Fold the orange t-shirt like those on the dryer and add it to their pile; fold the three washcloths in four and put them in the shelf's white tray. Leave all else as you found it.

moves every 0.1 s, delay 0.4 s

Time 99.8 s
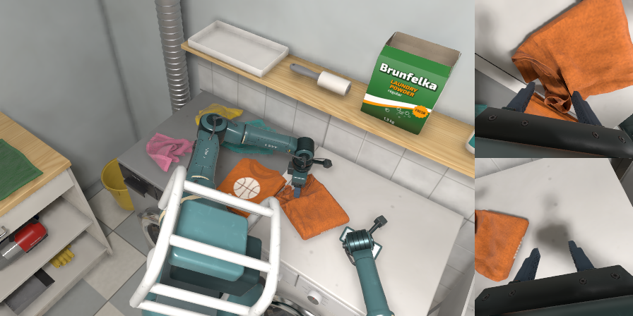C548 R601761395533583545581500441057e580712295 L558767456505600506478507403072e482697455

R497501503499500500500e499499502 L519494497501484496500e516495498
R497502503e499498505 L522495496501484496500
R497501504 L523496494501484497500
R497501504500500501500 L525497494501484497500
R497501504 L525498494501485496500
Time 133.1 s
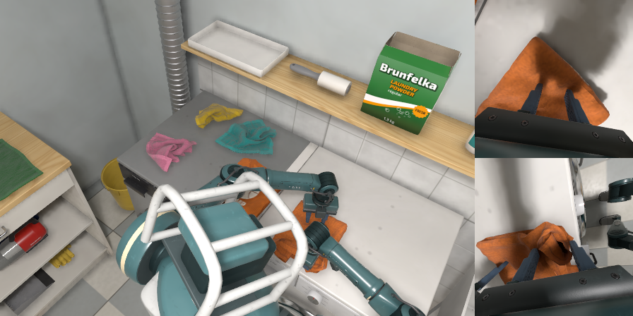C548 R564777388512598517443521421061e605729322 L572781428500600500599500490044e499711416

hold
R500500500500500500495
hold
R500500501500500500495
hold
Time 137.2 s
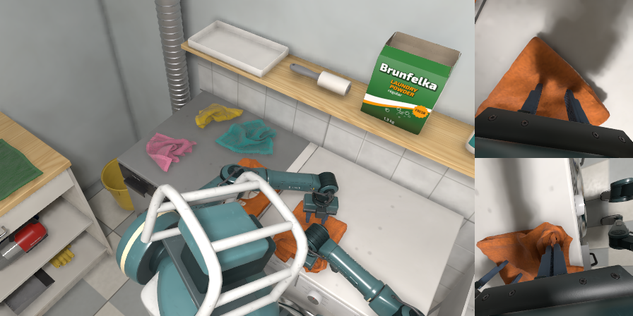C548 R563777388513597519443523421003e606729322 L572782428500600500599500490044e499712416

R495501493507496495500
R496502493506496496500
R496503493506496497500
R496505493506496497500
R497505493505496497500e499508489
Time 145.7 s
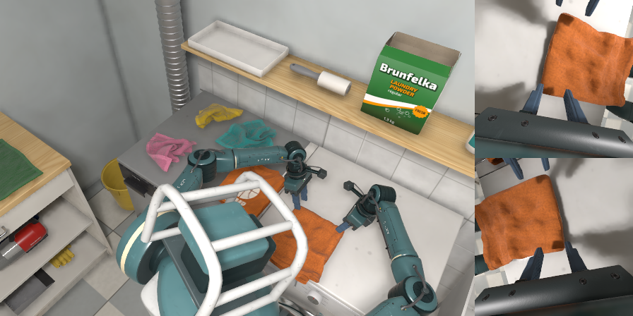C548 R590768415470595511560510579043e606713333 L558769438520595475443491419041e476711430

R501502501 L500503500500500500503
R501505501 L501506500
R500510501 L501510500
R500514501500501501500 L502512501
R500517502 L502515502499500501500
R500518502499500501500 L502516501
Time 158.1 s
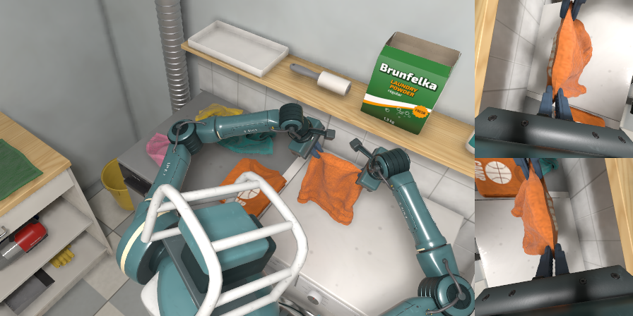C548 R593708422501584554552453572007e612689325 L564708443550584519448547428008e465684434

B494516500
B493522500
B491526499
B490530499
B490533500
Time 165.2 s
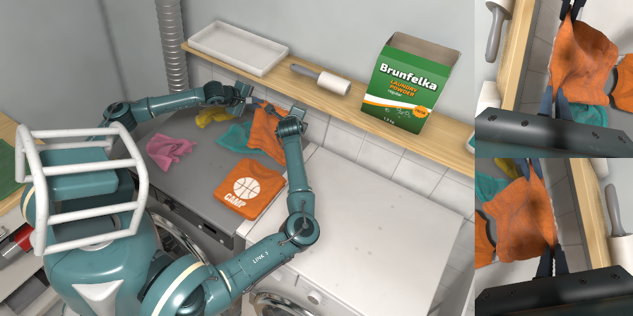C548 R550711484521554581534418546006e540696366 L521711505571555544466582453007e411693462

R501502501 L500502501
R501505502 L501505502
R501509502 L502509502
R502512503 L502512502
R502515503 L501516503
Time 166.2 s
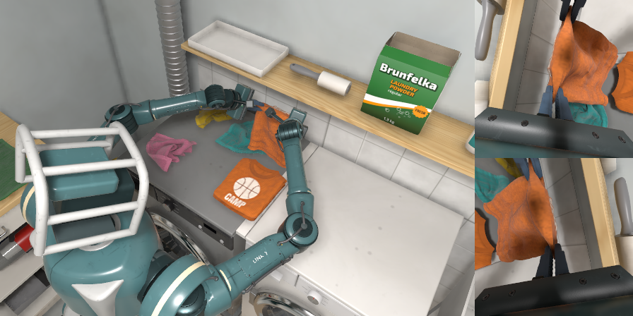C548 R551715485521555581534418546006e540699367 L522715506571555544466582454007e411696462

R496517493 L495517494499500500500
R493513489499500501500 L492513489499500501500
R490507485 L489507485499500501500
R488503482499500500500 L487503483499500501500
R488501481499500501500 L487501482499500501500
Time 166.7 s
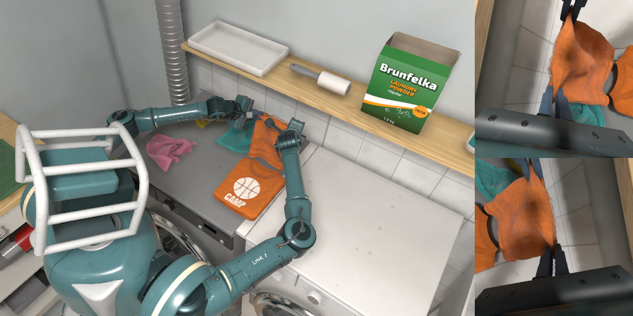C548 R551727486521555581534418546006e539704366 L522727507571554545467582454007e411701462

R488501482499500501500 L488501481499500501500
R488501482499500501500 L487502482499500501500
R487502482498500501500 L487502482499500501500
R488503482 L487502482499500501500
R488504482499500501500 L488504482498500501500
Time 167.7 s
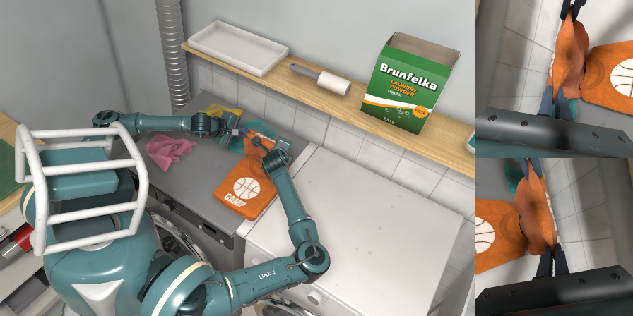C548 R539733467518559579537421550006e547708352 L510733489569559543464579450007e397704465

R490515486499500501500 L489515486499500501500
R490515486499500501500 L490515487499500502500
R491515486498500501500 L491515487498500501500
R491515486498500501500 L490515486498500501500
R490515487499500501500 L490515486
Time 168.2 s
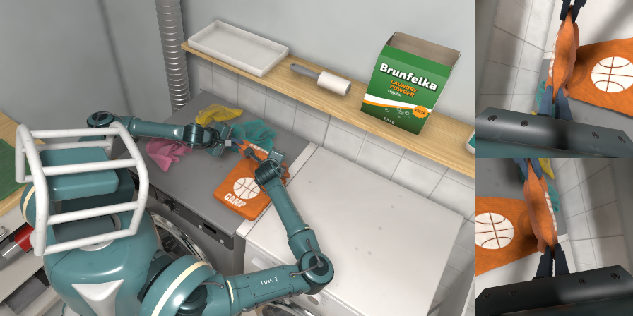C548 R533739459517561577538423552006e549711346 L504739480568561541463577448007e392707466

R490515487499500501500 L490514486499500501500
R491514486 L490515486
R491514486499500500500 L490515486499500501500
R491515486499500501500 L491514487
R491515486499500501500 L491514487499500500500
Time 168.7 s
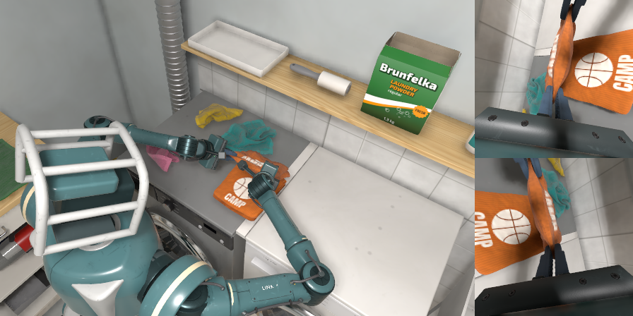C548 R527747452516563576539426554006e549715341 L498747473567563540461575446007e388711465

R491515487 L491515486
R490515487499500500500 L490516486499500501500
R491516486e500504493 L491516487
R492516487499500501500 L491515487499500501500
R492516487 L491515487
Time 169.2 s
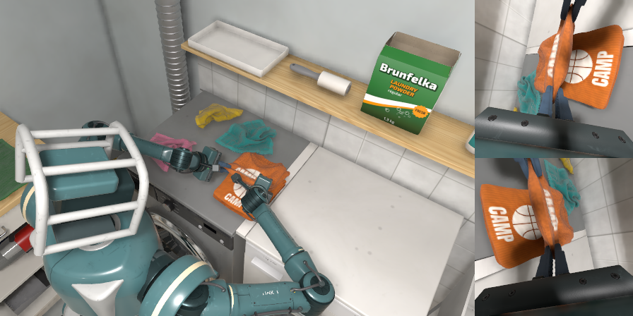C548 R522755444515565575540427555006e549719337 L493755465566564539461573445007e385716464

R492516487499500501500 L492515488
R492515488 L492515489499500501500e497505498
R494512491499500500500 L493513490
R495510492 L495510492
R496508494 L496508494
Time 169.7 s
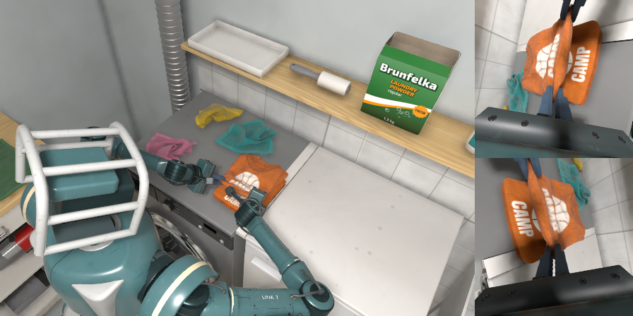C548 R518763437515566574541428556006e549723332 L489763459565566538460572444007e382721463

R498506496 L497505496
R499503498
L500501500499500500500
L500500500
hold
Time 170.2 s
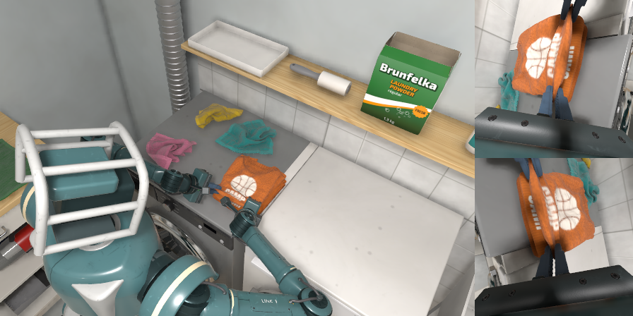C548 R514770432514567573541429557006e548726329 L485770453565567537459571443007e381724461

hold
R499500499 L499500499
R498500498499500501500 L498501498
R497501496 L496501496499501501500
R497501496499501500500 L495500494
R497501496499501500500 L497500495499500501500
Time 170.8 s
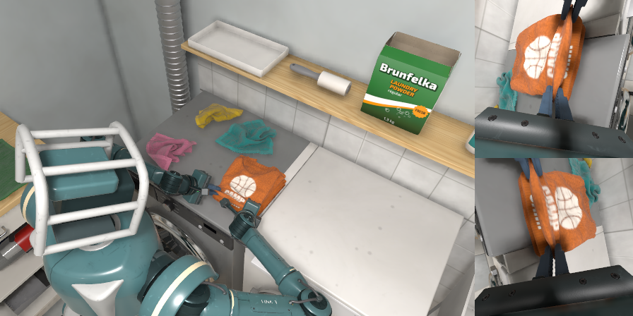C548 R514770431514567573541429557006e548726329 L485771453565567537459571443007e381724461

R498500497 L498501497
R499501498 L499500499
hold
R500500500
hold
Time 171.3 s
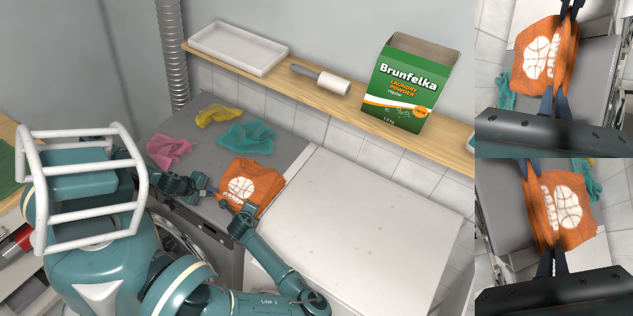C548 R512771430514568572542430558006e547727329 L483771450564568536458570442007e380724461

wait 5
R500500500499500500518 L500500500500500500517
hold
hold
hold
hold
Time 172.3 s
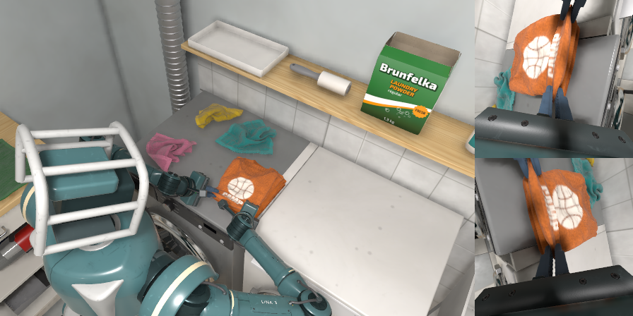C548 R512771429514568572542430558006e547727329 L483771450564568536458570442007e380724461

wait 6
R499499497500500501500 L497499498
R498497493 L494497496499500501500
R497494487499499501500 L489494493498500502500
R497492484498500502500 L486491492497500502500
R500488483495502503500 L484488493495498504500
R501485482492504505500 L483486495493496507500
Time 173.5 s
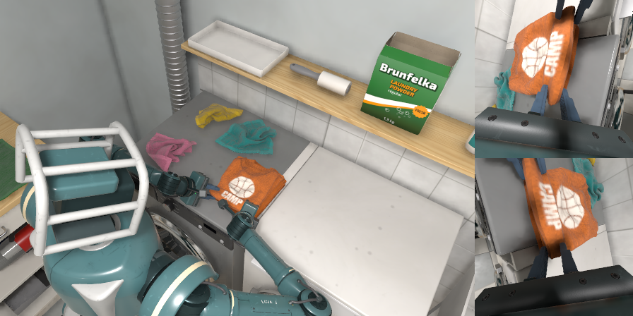C548 R512771429514569571542431559024e548726329 L483771450564568535458570442024e380724461

R502484483490505505500 L484484497492495508500
R503483485489505505500 L485483499492495509500
R504483487490505505500 L486483501493495508500
R505484489492505505500 L488484501493496507500
R504488493494503504500 L492488501495497505500
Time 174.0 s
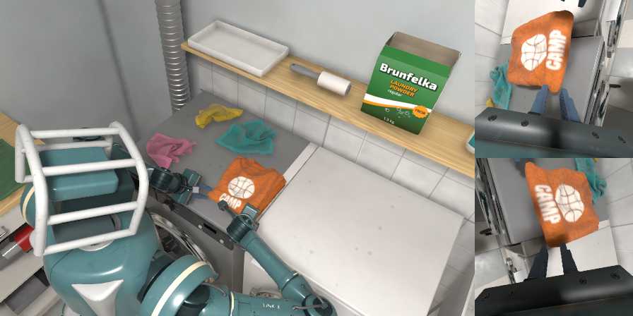C548 R511766421512573567546436561024e550722324 L476766447559574532456563437024e376720462

R503492496496502502500 L495492502497498503500
R502496498
L499499501500499501500
hold
hold
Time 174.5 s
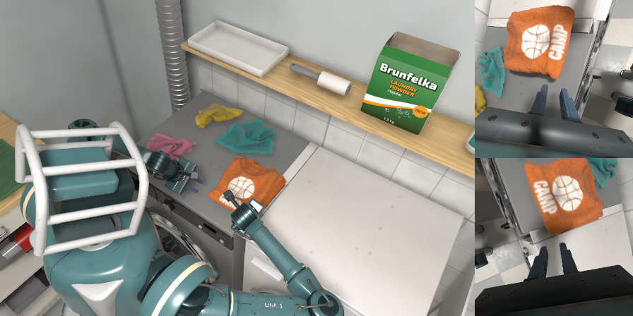C548 R513757414509585552558453567024e552715325 L468756446545586525454547424024e376713464

R498503501500499500493 L502502498500501499493
R495506502501499499500 L503506496501502498500e500501500
R492511504504498498500 L504510493503503496500
R490514506506496498493 L506513491504503495493
R489516507506495497500e497509502 L508516490505504494500
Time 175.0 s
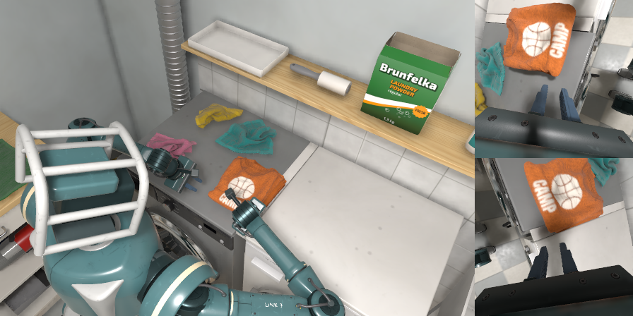C548 R514756413510586550559454567024e552714325 L467756447543587525454545423024e376712465

R489518507507495496497 L509518491505505494497
R489519507508495496500 L510519491505506493500
R490518507508495497500 L510518492506505493500
R494517510507497497500 L510516496506503494500
R498515511505499496500 L510514499505501496500
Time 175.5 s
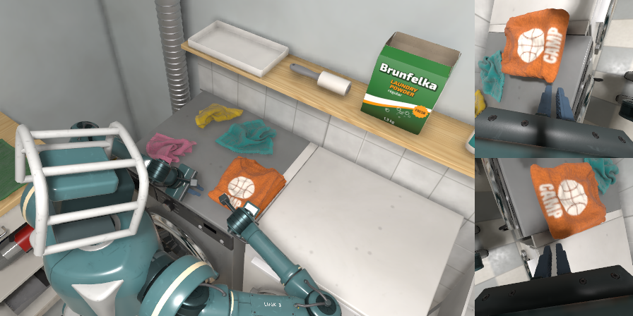C548 R510761415510582556554449566010e551718326 L470760444550582527454551428010e376716464

R500510510504500497500 L508511501504500497500
R501506507503500498500 L505507502
R501503503 L502503501501500499500
R500501501
L500500500
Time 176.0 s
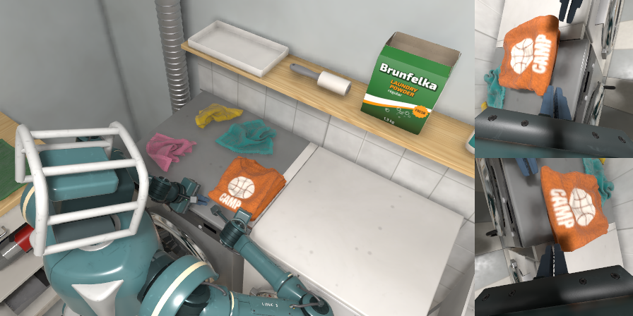C548 R505771420510574567546437563004e548726326 L475770440561573531455564438005e378725461

hold
hold
R501500501 L501500501
R502500502 L502500502
R502499503 L503500504
R503499504 L503500505
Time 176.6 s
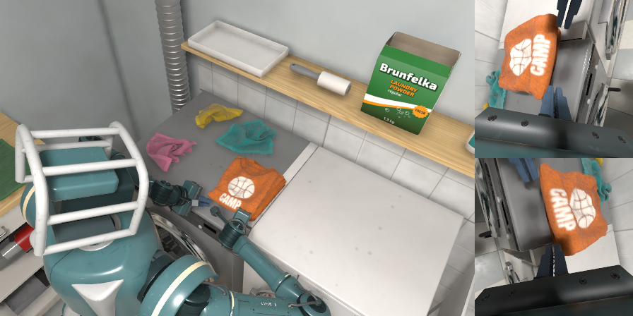C548 R505773422512571569544433560004e547728327 L477773440563571533456567440005e379727460

R504500505 L504499506
R504500506 L504499506
R504499506 L504500506
R504499506 L504500506
R504500505 L504500506
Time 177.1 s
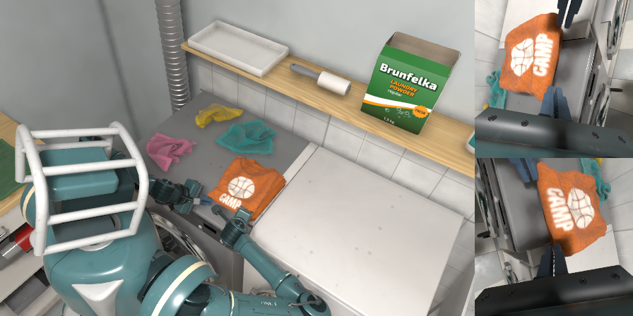C548 R507773424512571569544433560004e547728328 L478773442563571533456567440005e379726460

R504500505 L504500505
R503500504 L503500504
R502500502 L502500502
L501500501
hold
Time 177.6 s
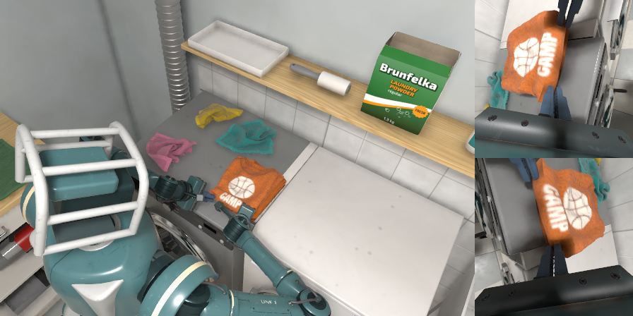C548 R509773427512571569544433560004e547727329 L481773446562571533456567440004e380725461

hold
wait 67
R498500496500500500528 L496500496500500501528
R495499491499500501500 L492499492499500501500
R493496484498500501500 L488497489497499502500e496496501
R492494482496500501500 L485494490495497503500e495494502
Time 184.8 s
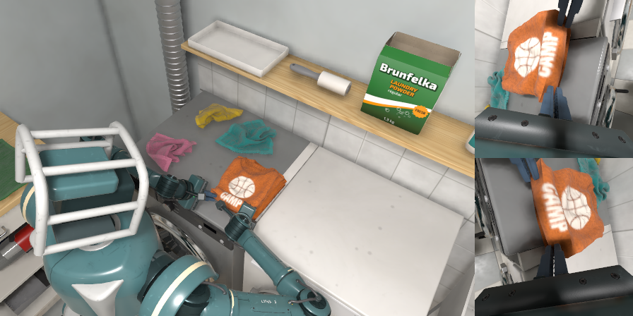C548 R509773428512571569544433560004e547727329 L481773446563571533456567440004e380725461

R493491485493499501500 L487490496493494504500e498491503
R495487491491498501500 L491488504491491505500
R497482494489498500500 L491485508489489506500
R497480494489498500500 L490482509489488507500
R497479495489497500500e504480516 L489481510489489506500
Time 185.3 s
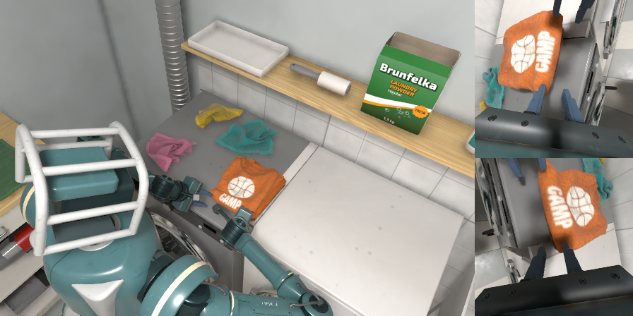C548 R506771421511574566545437564032e548726327 L476771442559575531456562435032e378724461

R498480496489497500500 L489482511489489506500
R499483498489498499500 L489485512489489506500
R499486498490498499500 L491488511490489506500
R498489500491495500500 L492491511492487506500
R498493501491492500500 L493494511493486505500
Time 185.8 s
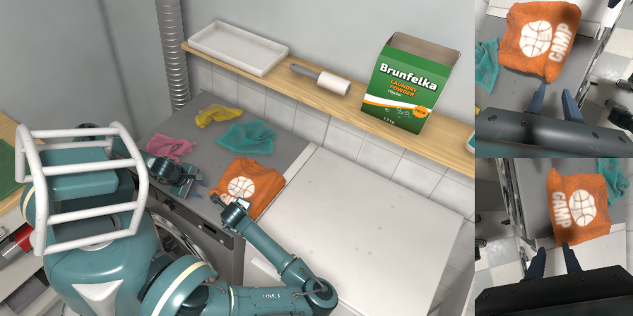C548 R505762418508585552542449575032e550718333 L471762446546585526465544418032e378717463

R496495503492491500500 L494496512494486505500
R494495505492491500500 L495497513494485505500
R492495506492491499500 L496497515494485505500
R491496507493492499500 L497497516494485505500
R489496509493492500500 L498497517494485505500
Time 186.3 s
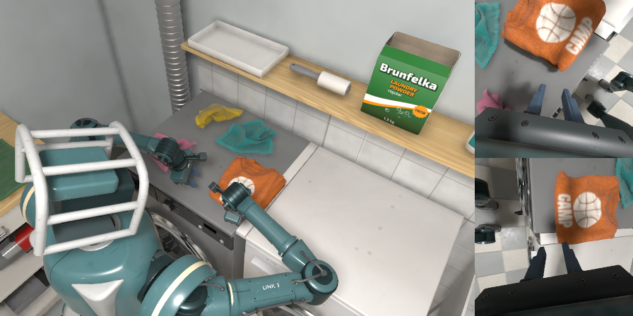C548 R504754417505594535533465588032e550711341 L466756453530593519485524404032e378712465

R488497510492491500500 L499497518494486505500
R487497512492491499500 L500498520494486505500
R486497512492491499500 L500498521494485505500
R485497513492491500500 L501498521494485505500
R484498515493491500500 L501498521494486505500
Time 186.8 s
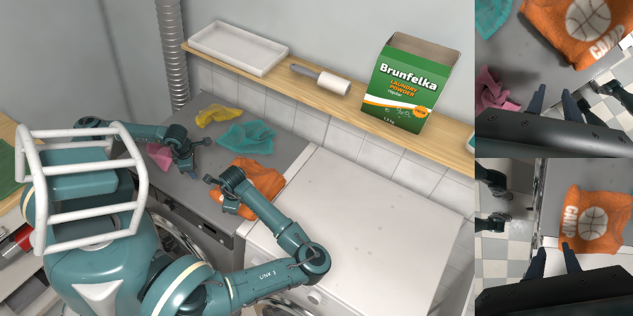C548 R499752421501598522518479596032e547708351 L464754461516598514511512401032e381711465

R484499515493492500500 L501499521495486504500
R486499514494493499500 L502500519495487504500
R489499511496495499500 L502500515496490503500
R493500507497496500500 L501499510498494502500
R497500503 L500499505
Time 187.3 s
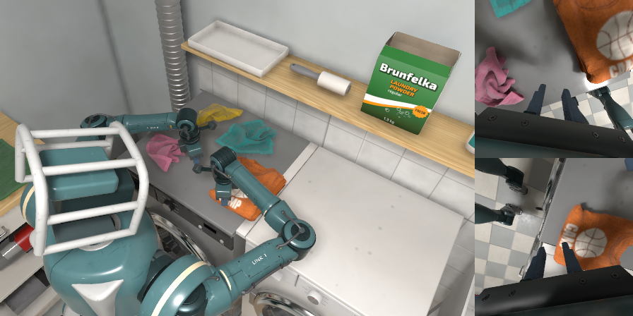C548 R491751429500600507500493600032e539705366 L464753473504600505537503407032e387709466

R499500501
L500501500500500500500
hold
L500500500
B500504500
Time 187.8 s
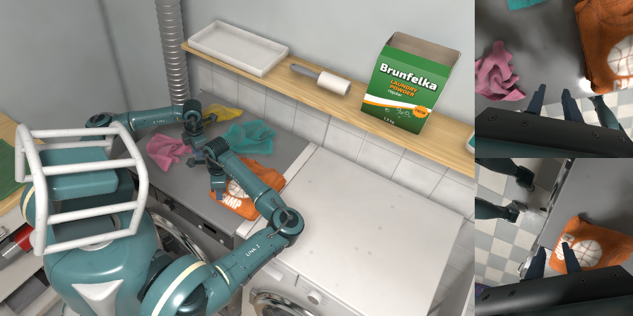C548 R487751433500600500493500600032e533704374 L464753478500600500549500413032e391708465

B500512500
B500520500
B499526500
B499530500
B500531500
B500530500
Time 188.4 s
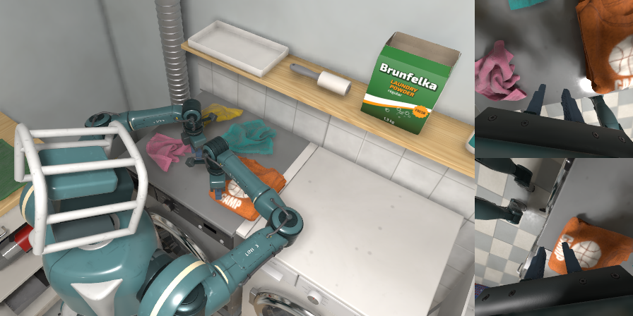C548 R485751434500600501493499600032e531704375 L463753479500600500549500413032e390708467

B499526500
B499520500
B500513500
hold
B501503500
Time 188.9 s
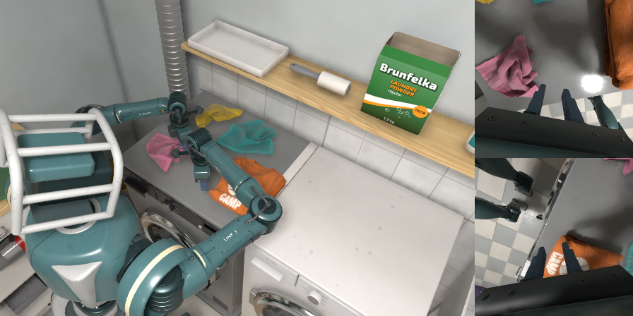C548 R472751443500600500493500600032e519704384 L450753489500600500549500413032e377708476

B501507500
B502514500
B504521500
B505526500
B506529500
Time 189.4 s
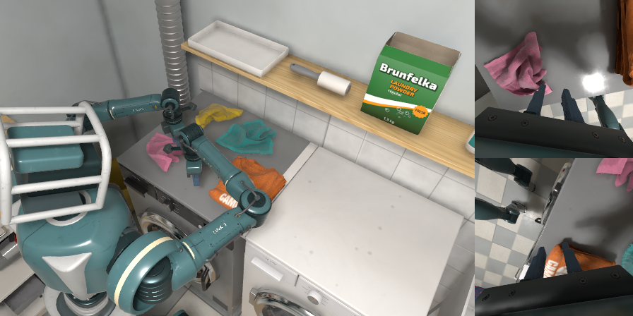C548 R467751447500600500493500600032e513704388 L444753493500600500549500413032e372708480

B506532500
B506534500
B506535500
B506535500
B506534500
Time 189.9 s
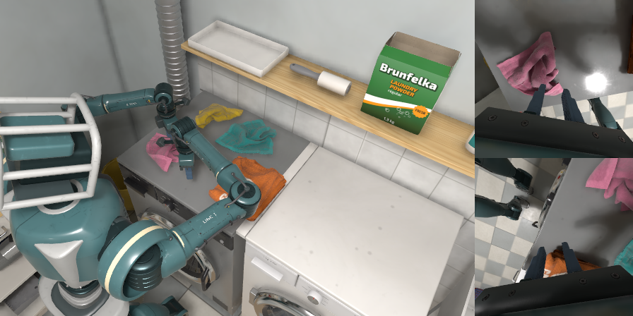C548 R459751455500600501493499600032e505704397 L437753501500600500549500413032e364708488

B506532500
B506529500
B505525500
B504521500
B503515500
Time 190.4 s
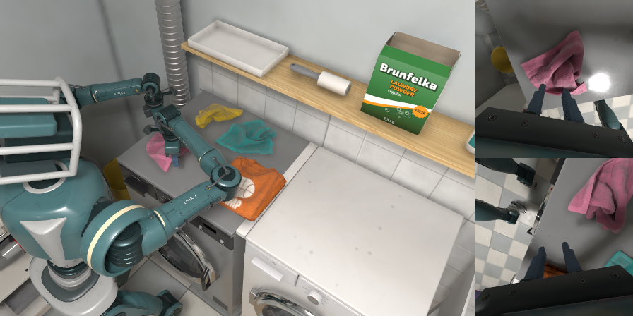C548 R446751469500600500493500600032e492704411 L423753515500600500549500413032e350708502

B502509500
hold
hold
hold
hold
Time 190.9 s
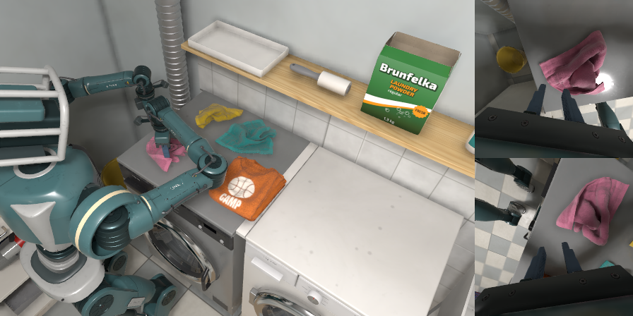C548 R437751479500600500493500600032e483704420 L414753525500600500549500413032e341708512

hold
R499503502499502500512 L500503501500498500500
R499507504497504500500 L501506502500496500500
R498511507495506501500 L502511504500493500500
R497515510494509501500 L503515505500490500500
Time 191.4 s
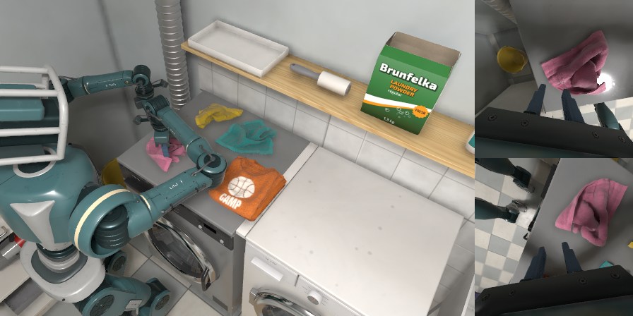C548 R436751480500600500493499600032e483704421 L414753525500600500549500413032e341708512

R497518512493511501500 L503518506500488500500
R497519512493511501500 L502519506500487500500
R496519512493511501500 L503520506500487500500
R496519512493511501500 L503520506500487500500
R497518512493510501500 L503518506500488500500
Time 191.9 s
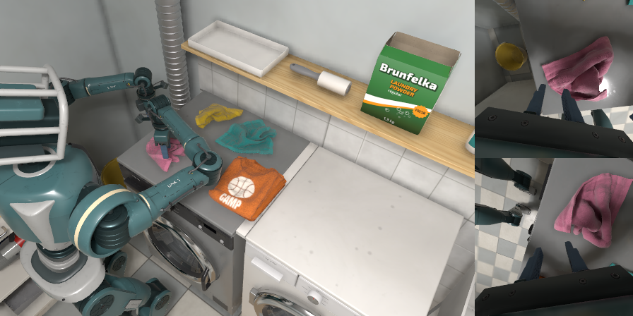C548 R436754482499600495500505600044e479706425 L414757527500600500556500417032e342710512

R497517511493510500500 L502515506500489500500
R498512508495507500500 L502512504500492499500
R499508505497504500500 L502508502501495499500
R499504502499502500500 L501503501501497500500
hold
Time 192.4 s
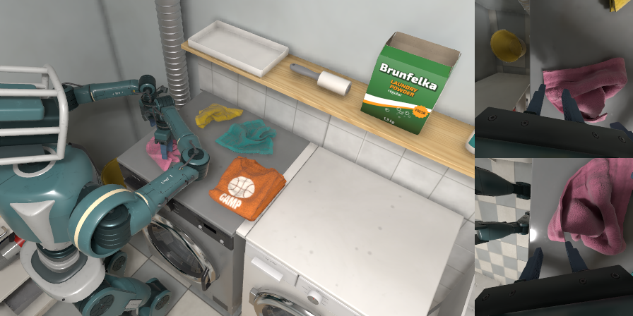C548 R434766489494598480522521595044e468710432 L416768530499600500575500434032e344715511

hold
L500500500
hold
R500502500 L500502500
R500505499 L500505500
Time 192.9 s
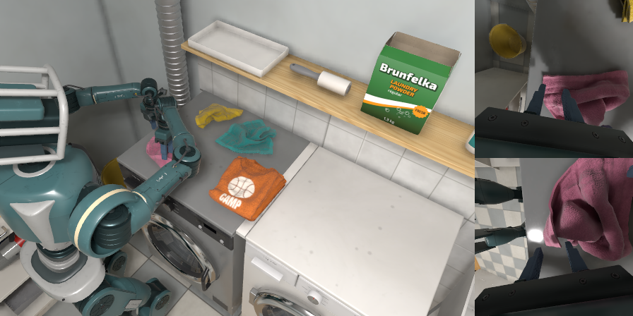C548 R433770492492597475530526592044e463711435 L417772531500600500581500442032e345716510

R500509498 L500509500
R500511497 L500512500
R499512497 L500513500
R499512497 L501512500
R500510498500501500500 L501509501
R500507498 L500506500
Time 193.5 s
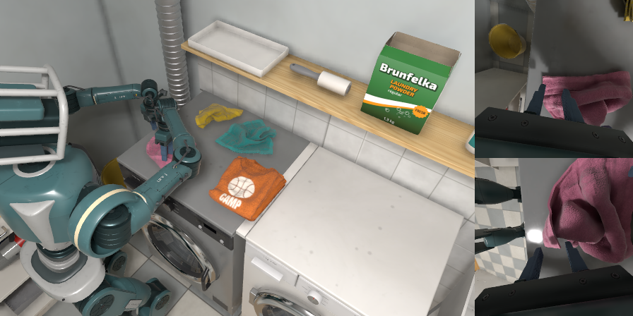C548 R433772491492597475530526592044e463713435 L417774531500600500581500441032e345717510

L500503500
hold
L500500500
hold
hold
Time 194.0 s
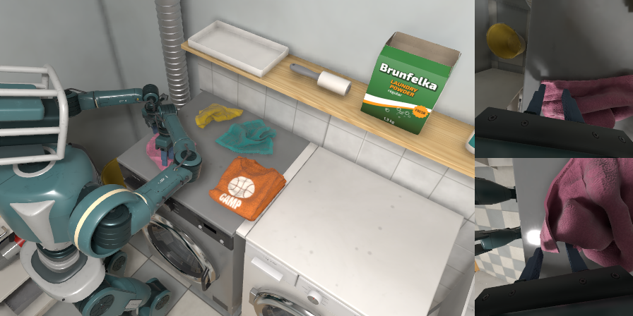C548 R432777490492597475530526592044e463715434 L417779532500600500581500441032e346720509

hold
hold
hold
hold
R500500500500500501493 L500501500
